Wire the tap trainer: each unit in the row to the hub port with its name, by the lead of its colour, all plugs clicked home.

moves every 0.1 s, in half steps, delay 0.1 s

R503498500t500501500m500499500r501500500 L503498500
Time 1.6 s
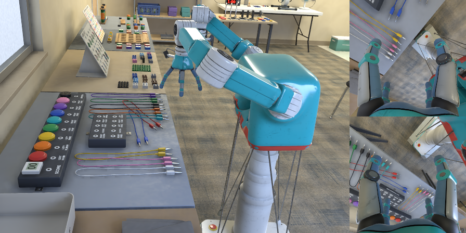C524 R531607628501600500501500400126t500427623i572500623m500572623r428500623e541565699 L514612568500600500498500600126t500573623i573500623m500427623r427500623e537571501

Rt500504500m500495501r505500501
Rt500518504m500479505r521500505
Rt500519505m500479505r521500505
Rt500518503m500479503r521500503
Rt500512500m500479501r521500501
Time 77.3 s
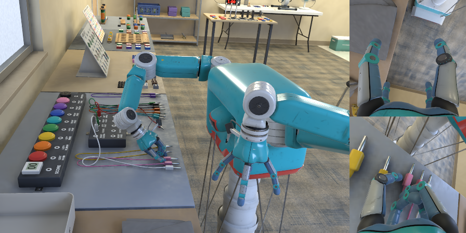C524 R503678548571570494492500400025t500476622i488500596m500515623r517500576e477606614 L552620427500600500530500595126t500573623i573500623m500427623r427500623e622582416

Rt500514501m500485494
Rt500515501m500485493
Rt500517499m500485493
Rt500520494m500485491
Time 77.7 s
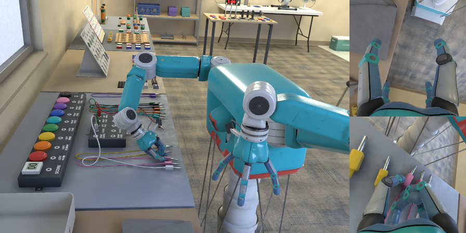C524 R503678548571570494492500400009t500485625i488500596m500508620r517500576e477606614 L552620427500600500530500596126t500573623i573500623m500427623r427500623e622582416

Rt500527486m500484490
Rt500529483
Rt500529483
Rt500528483
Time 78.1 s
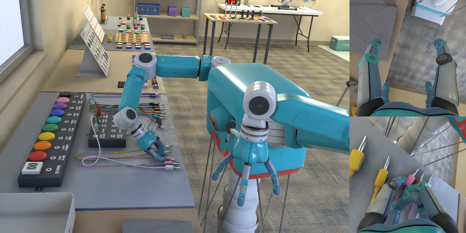C524 R503678548571570494492500400007t500490626i488500596m500510621r517500576e477606614 L552620427500600500530500596126t500573623i573500623m500427623r427500623e622582416

Rt500524486
hold
hold
R498468501
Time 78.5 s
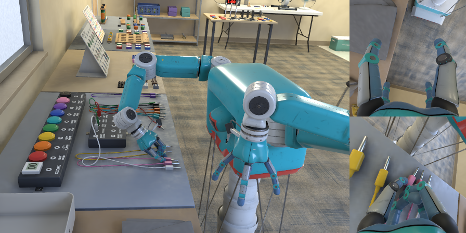C524 R503678548571570494492500400007t500492626i488500596m500513622r517500576e477606614 L552620427500600500530500596126t500573623i573500623m500427623r427500623e622582416

R495436507500500503500e502456514
R480418520500498513500e505430525
R463418534501498523500e511420535
R453436543503496529500
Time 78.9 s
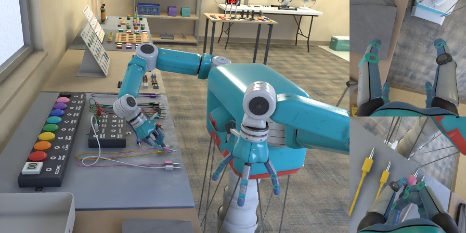C524 R499665551566575495493499400007t500492626i488500596m500513623r517500576e478598617 L552620427500600500530500596126t500573623i573500623m500427623r427500623e622582416

R449458546504496533500
R449472546504496536500
R449472546503494537500
R449472548503494537500
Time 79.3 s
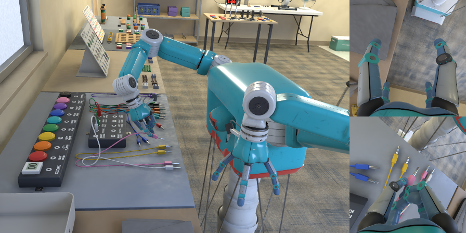C524 R487657560546589498496500400007t500492626i488500596m500513623r517500576e481584626 L552620427500600500530500595126t500573623i573500623m500427623r427500623e622581416

R449474548505496537500e524454532
R448474547505496537500e526456530
R449474546503494537500e526464533
R449474546503496537500
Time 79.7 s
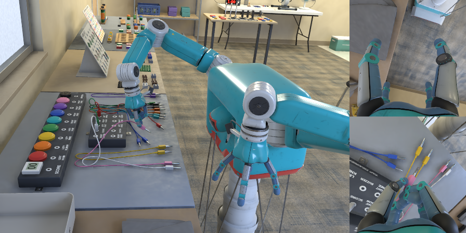C524 R475652570520598501499501400007t500492626i488500596m500513623r517500576e486575633 L552620427500600500530500596126t500573623i573500623m500427623r427500623e622582416

R451476547503496537500
R449476546503496537500
R449476548503496537500
R449476548503496537500
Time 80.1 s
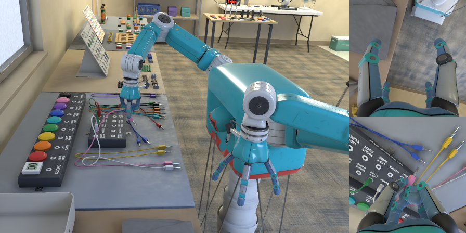C524 R463648580493600502502502400007t500492626i488500596m500513623r517500576e491570641 L552620427500600500530500596126t500573623i573500623m500427623r427500623e622582416

R451476547501496536500e527486535
R449476546501496536500
R449476546503496537500
R449478548503496537500
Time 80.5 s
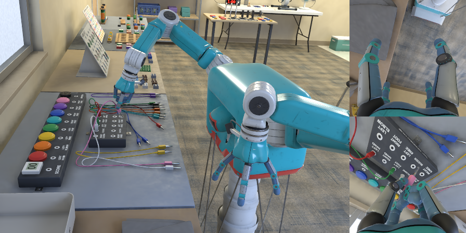C524 R451643589467594502505504400007t500492626i488500596m500514623r517500576e496567650 L552620427500600500530500596126t500573623i573500623m500427623r427500623e622582416

R449478548501496536500
R449478548500498537500
R448484550500498537500
R446506551502498533500
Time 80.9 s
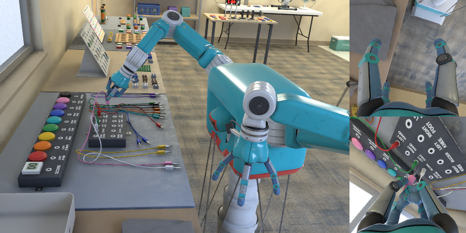C524 R439639599443582501506505400007t500492626i488500596m500514623r517500576e501569658 L552620427500600500530500595126t500573623i573500623m500427623r427500623e622582416

R446530548502498530500
R463556531501498520500e488530508
R486570514
R504552505
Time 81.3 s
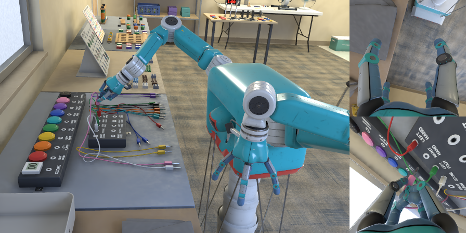C524 R430647607430571500507506400007t500492626i488500596m500514623r517500576e501575663 L552620427500600500530500596126t500573623i573500623m500427623r427500623e622582416

R511528507
R510510505
R508506504
hold
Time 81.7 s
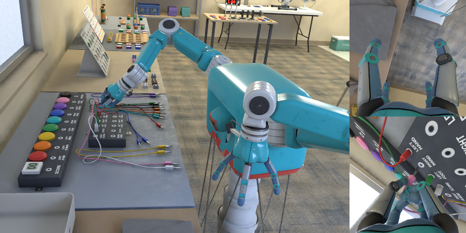C524 R431653608429571500507506400007t500492626i488500596m500514623r517500576e499579663 L552620427500600500530500596126t500573623i573500623m500427623r427500623e622582416

hold
hold
R498506501494500500500
R496516501492500499500
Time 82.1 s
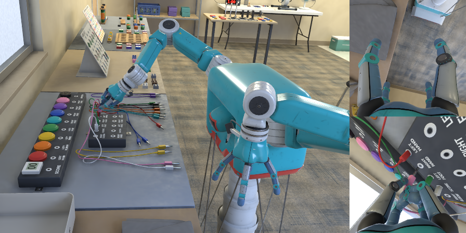C524 R431654608430571499507506400007t500492626i488500596m500514623r517500576e500579663 L552620427500600500530500596126t500573623i573500623m500427623r427500623e622582416

R494518500493500498500
R493512495
R495508494
R496506495
